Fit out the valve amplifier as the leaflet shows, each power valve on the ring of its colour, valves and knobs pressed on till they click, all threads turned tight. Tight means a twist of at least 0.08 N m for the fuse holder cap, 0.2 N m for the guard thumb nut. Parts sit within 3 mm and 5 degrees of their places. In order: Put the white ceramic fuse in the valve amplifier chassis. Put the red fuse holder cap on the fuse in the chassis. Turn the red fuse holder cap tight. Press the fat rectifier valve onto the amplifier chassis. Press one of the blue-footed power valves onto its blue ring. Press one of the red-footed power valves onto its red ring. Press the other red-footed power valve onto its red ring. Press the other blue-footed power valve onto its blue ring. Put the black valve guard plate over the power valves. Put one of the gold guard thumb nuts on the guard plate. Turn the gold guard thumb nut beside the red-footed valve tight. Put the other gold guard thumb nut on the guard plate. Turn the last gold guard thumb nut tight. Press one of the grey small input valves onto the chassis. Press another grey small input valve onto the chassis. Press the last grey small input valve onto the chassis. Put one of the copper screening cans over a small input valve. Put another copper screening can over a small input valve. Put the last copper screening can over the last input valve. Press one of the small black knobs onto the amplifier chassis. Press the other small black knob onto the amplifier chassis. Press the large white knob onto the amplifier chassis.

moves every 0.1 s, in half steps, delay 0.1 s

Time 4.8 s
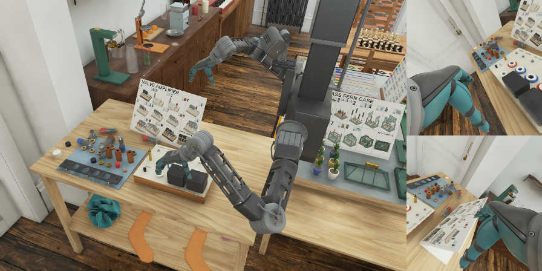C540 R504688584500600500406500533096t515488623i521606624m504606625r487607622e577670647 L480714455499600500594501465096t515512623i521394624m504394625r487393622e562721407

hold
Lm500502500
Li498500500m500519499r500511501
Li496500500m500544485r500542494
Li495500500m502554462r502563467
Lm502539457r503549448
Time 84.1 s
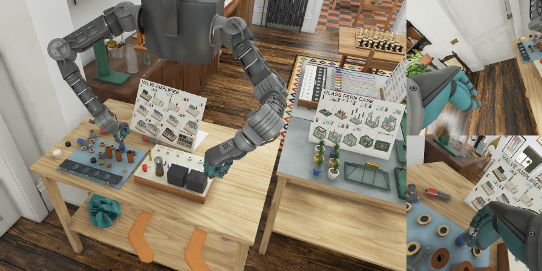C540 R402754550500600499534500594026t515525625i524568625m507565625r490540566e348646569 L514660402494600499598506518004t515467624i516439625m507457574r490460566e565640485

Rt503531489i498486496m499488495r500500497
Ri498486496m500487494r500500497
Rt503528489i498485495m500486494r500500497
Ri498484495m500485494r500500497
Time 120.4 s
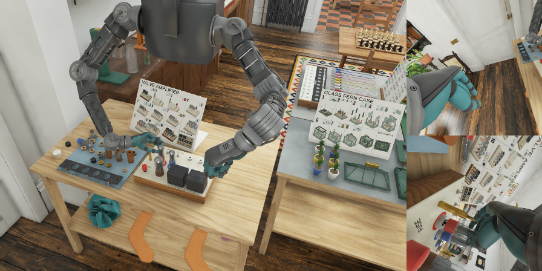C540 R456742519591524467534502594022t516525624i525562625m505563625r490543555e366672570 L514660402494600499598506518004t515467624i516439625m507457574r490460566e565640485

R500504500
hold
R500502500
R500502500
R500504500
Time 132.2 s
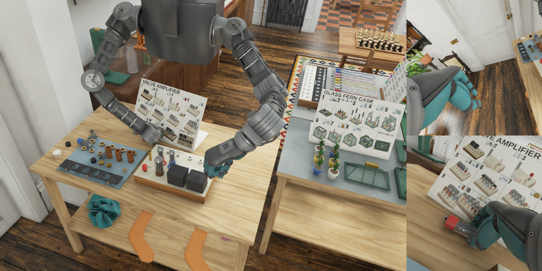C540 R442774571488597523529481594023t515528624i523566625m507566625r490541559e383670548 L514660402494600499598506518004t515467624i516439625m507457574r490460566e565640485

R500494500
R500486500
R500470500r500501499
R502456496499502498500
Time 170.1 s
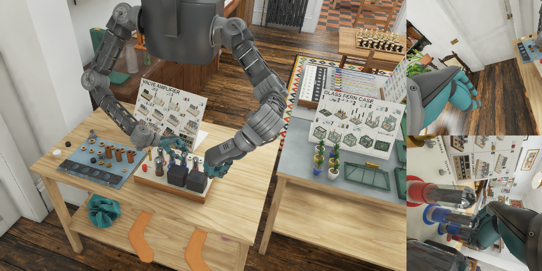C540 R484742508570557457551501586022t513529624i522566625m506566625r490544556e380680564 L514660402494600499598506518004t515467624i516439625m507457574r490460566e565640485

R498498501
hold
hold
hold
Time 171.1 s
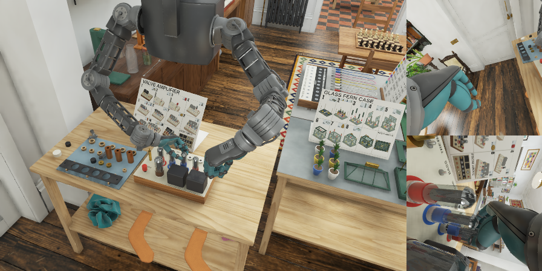C540 R484742508570557457551501586022t513529624i523565625m506567625r490544556e379680564 L514660402494600499598506518004t515467624i516439625m507457574r490460566e565640485

R496500500
R498506501502500499500
R498508501
R500506500
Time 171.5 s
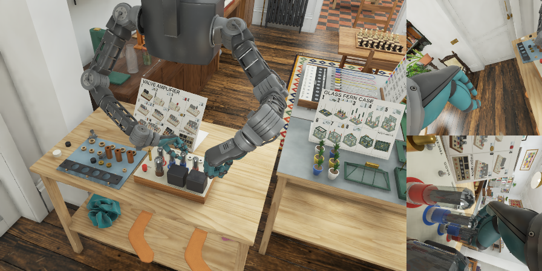C540 R483742508570557458551500586022t513529624i523565625m506567625r490544556e379680564 L514660402494600499598506518004t515467624i516439625m507457574r490460566e565640485

R500506500
R500500500
Rt507538482
hold
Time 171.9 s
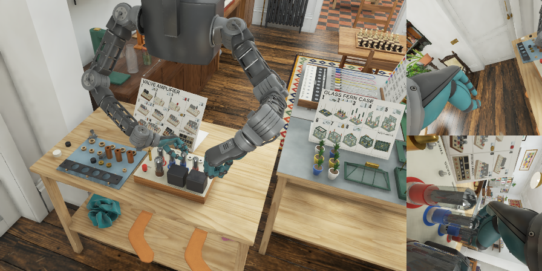C540 R483742508571557458551500586022t513529624i522565625m505567625r490544556e380680564 L514660402494600499598506518004t515467624i516439625m507457574r490460566e565640485

R500500500
hold
hold
R500498500
R500496500
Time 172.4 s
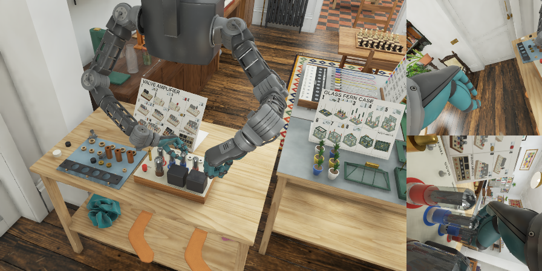C540 R483742508571557458551500586022t513529624i523565625m506566625r490544556e379680564 L514660402494600499598506518004t515467624i516439625m507457574r490460566e565640485

R502494499
R506496499
R509500499501500497500
R507506500
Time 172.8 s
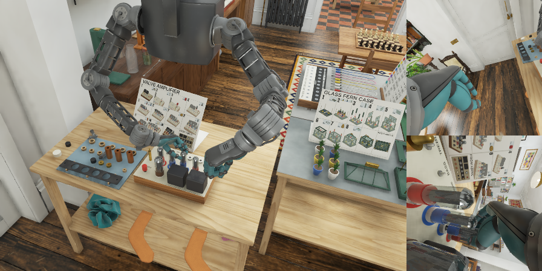C540 R484741508570557458551500586022t514529624i523565625m506566625r490544556e379680564 L514660402494600499598506518004t515467624i516439625m507457574r490460566e565640485

R503508501
R499506498
R500500500
hold
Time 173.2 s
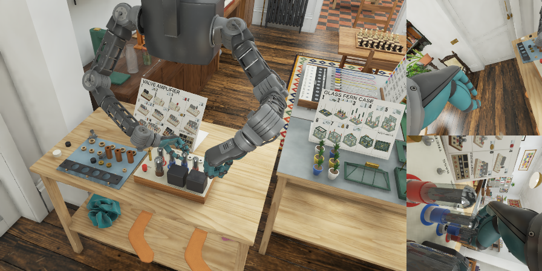C540 R485742508571556458551499586022t514529624i522565625m505566625r490544556e381680564 L514660402494600499598506518004t515467624i516439625m507457574r490460566e565640485

R500500500
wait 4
R500498500
R500496500
R496496500498500501500
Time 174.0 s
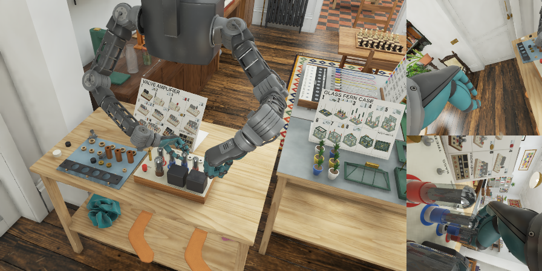C540 R485742508571557458551499586022t514529624i523565625m506566625r490544556e380680564 L514660402494600499598506518004t515467624i516439625m507457574r490460566e565640485

R491496501
R488498503
R492502502
R497508502
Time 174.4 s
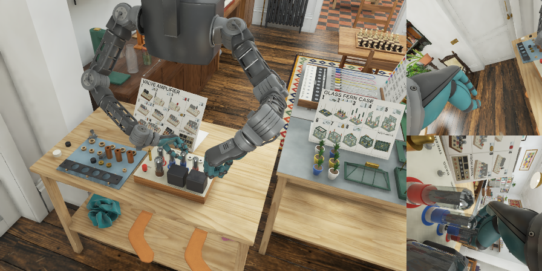C540 R483741508571557458551500586022t514529624i523565625m506566625r490544556e379680565 L514660402494600499598506518004t515467624i516439625m507457574r490460566e565640485

R500508500
hold
R500500500
hold
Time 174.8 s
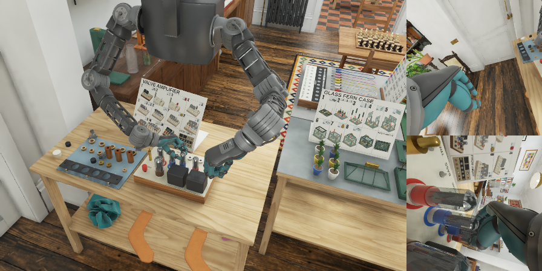C540 R483742508571556458551500586022t514529624i523565625m506566625r490544556e379680565 L514660402494600499598506518004t515467624i516439625m507457574r490460566e565640485

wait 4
R500498500
R500496500
R502494499
R504496500501498502500
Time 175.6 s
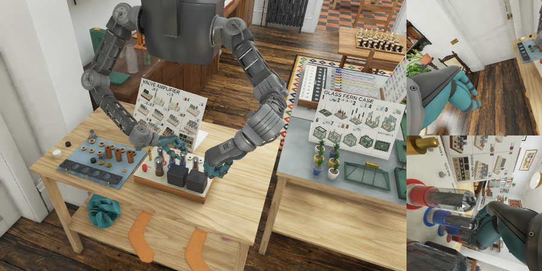C540 R483742508571557458551500586022t514529624i523565625m506566625r490544556e379680565 L514660402494600499598506518004t515467624i516439625m507457574r490460566e565640485

R507500500
R506506499
R503508501t507539482
R500506500
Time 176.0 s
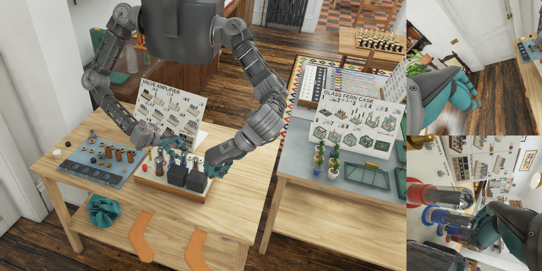C540 R484742508571557459551500586022t514529624i523565625m506566625r490544556e380680564 L514660402494600499598506518004t515467624i516439625m507457574r490460566e565640485

R500500500
hold
hold
hold
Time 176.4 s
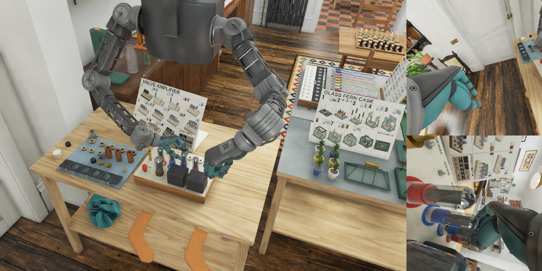C540 R484742508571557459551500586022t514529624i523565625m506566625r490544556e380680564 L514660402494600499598506518004t515467624i516439625m507457574r490460566e565640485

hold
hold
R498500501
R498502501
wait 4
R501500502
hold
R500498500
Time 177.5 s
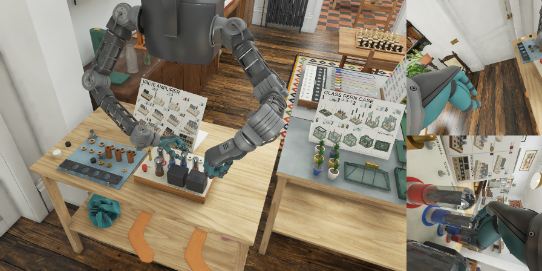C540 R484742508571557459551500586022t514529624i523565625m506566625r490544556e380680564 L514660402494600499598506518004t515467624i516439625m507457574r490460566e565640485

R501496497
R500498496
hold
R499502498
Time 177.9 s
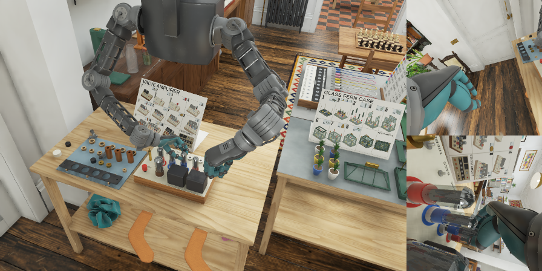C540 R484742508571557459551500586022t516529624i523566625m506566625r490544556e380680564 L514660402494600499598506518004t515467624i516439625m507457574r490460566e565640485

R500504500
Rt504539482
R498504501
R499504503
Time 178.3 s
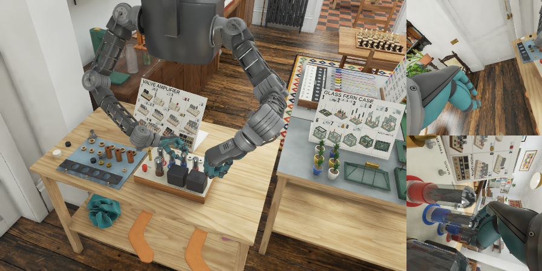C540 R484742508571557459551500586022t515529624i522566625m506566625r490544556e380680564 L514660402494600499598506518004t515467624i516439625m507457574r490460566e565640485

R497502502
R495500503
hold
R499498503
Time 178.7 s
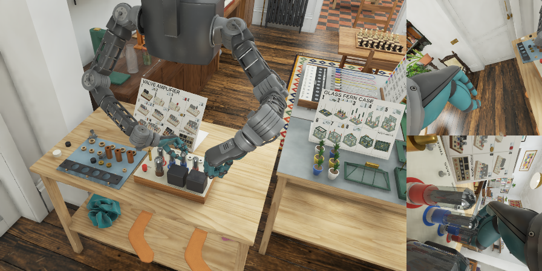C540 R483742508571557459551500586022t515529624i522565625m505566625r490544556e380680564 L514660402494600499598506518004t515467624i516439625m507457574r490460566e565640485

R502498503
R504498502
R504496500
R506496499
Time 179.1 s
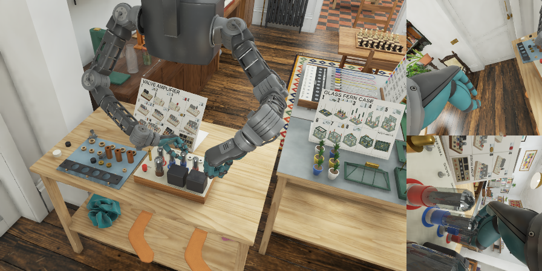C540 R484742509571557459551500586022t515529624i522565625m505566625r490544556e380680565 L514660402494600499598506518004t515467624i516439625m507457574r490460566e565640485

hold
R500502500
R500504500
R500504500
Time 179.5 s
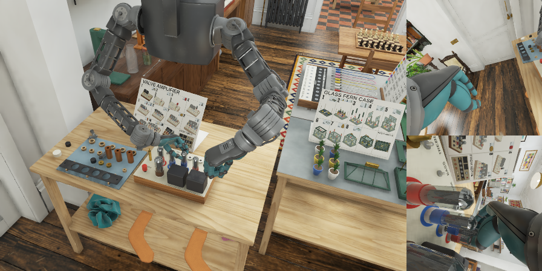C540 R484741509571557459551500586022t515529624i522565625m505566625r490544556e380680564 L514660402494600499598506518004t515467624i516439625m507457574r490460566e565640485

hold
R500504500
R498504501
R497504499
R497502502t504539482i499480493
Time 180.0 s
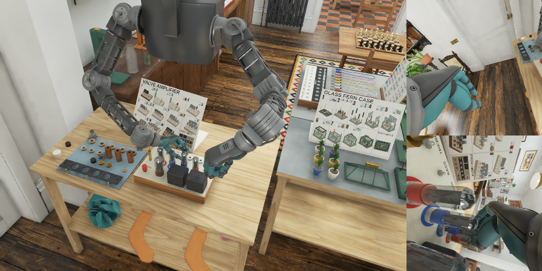C540 R484742508571557459551500586022t515529624i522565625m505566625r490544556e380680564 L514660402494600499598506518004t515467624i516439625m507457574r490460566e565640485

R500500500
R502500499
R501500495
R499498494
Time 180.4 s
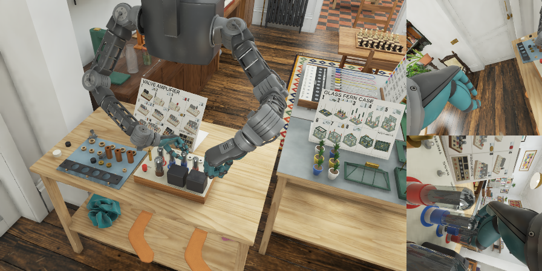C540 R484742508571557459551499586022t515529624i525565625m506566625r490544556e380680564 L514660402494600499598506518004t515467624i516439625m507457574r490460566e565640485

R499498494
R499496498
R500496500
hold
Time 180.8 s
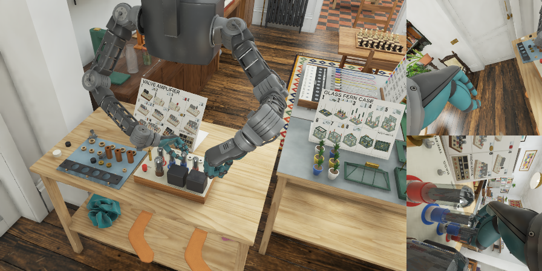C540 R484741508571557459551500586022t514529624i525565625m506566625r490544556e380680564 L514660402494600499598506518004t515467624i516439625m507457574r490460566e565640485

R499500498
R500502500
R500504500
R500504500
R500504500
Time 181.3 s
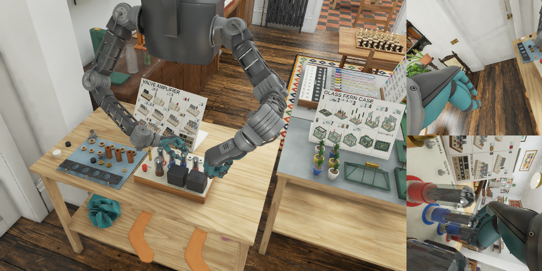C540 R484742508571557459551500586022t514529624i525565625m506566625r490544556e380680564 L514660402494600499598506518004t515467624i516439625m507457574r490460566e565640485

R500504500
hold
R498504501
R497502502
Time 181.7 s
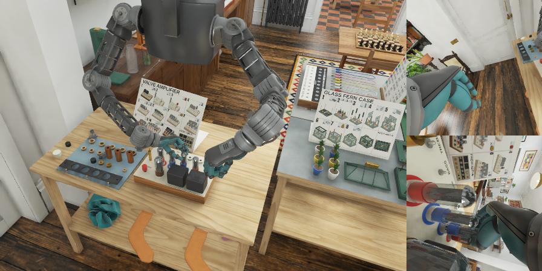C540 R484742508571557459551500586022t514529624i525565625m506566625r490544556e381681564 L514660402494600499598506518004t515467624i516439625m507457574r490460566e565640485

R494500501
R495500499
R497498499t506539482m499479490
hold
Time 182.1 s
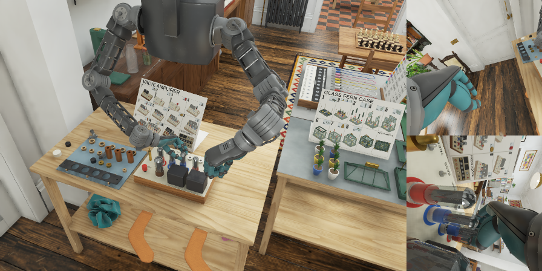C540 R483742508571557459551500586022t514529624i525565625m506566625r490544556e380680564 L514660402494600499598506518004t515467624i516439625m507457574r490460566e565640485

hold
R501502502
hold
R500504500
R500504500
hold
R501502502
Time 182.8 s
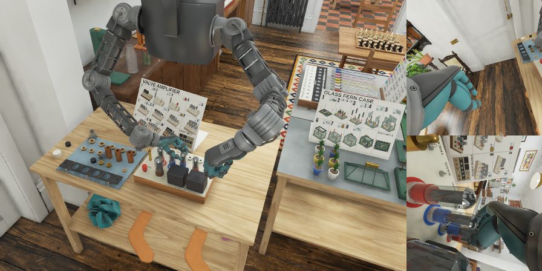C540 R483742508571557459551500586022t514529624i525565625m505566625r490544556e380680565 L514660402494600499598506518004t515467624i516439625m507457574r490460566e565640485

R499500503
R498500504
R498498504
R502496503
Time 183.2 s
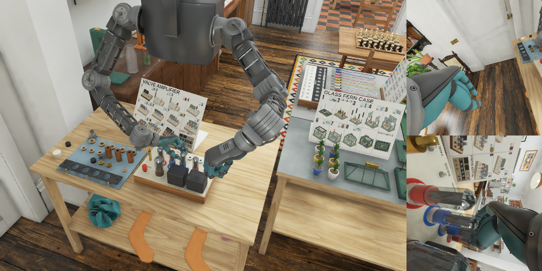C540 R483742508571557459551500586022t514529624i525565625m505566625r490544556e380680565 L514660402494600499598506518004t515467624i516439625m507457574r490460566e565640485

R504498502t507539481i496480492
hold
R501504502
hold
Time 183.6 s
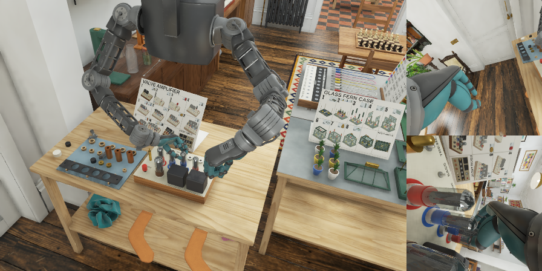C540 R483742509571557459551500586022t516528624i523565625m505565625r490544556e380680565 L514660402494600499598506518004t515467624i516439625m507457574r490460566e565640485

R500504500
hold
R497502499
R498500501
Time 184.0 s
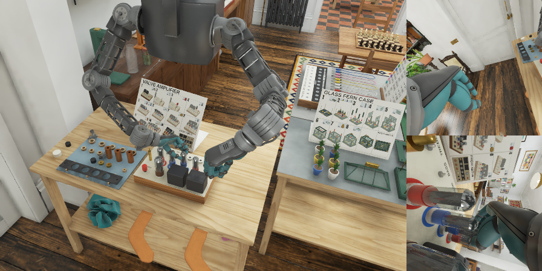C540 R483742509571557459551500586022t515528624i523565625m504565625r490544556e380681565 L514660402494600499598506518004t515467624i516439625m507457574r490460566e565640485

R501500502
R501498502t504539482m501481491
R504496502
R504498500
